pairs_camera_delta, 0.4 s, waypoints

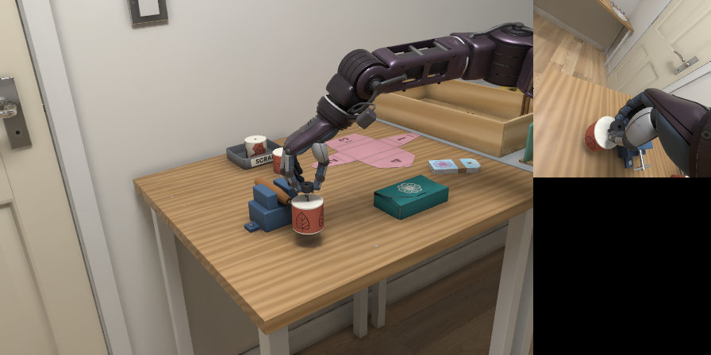R 65 11 834, 7 91 41, -100 6 4, 17, tips 14 22 105, 18 52 106, 3 52 106, -11 46 102, -24 47 92. Base. Camera 476, -7 -91 -41

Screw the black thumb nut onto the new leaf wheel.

position x=-2 y=+2 z=+1 grip=-15 thumb thumb_x=+0 thumb_y=+12 thumb_z=-3 index index_x=+0 index_y=-5 index_z=-2 middle middle_x=+0 middle_y=-6 middle_z=-2 ring ring_x=+0 ring_y=+1 ring_z=+1 | base forward=+0 left=+0 turn_left=+0.0
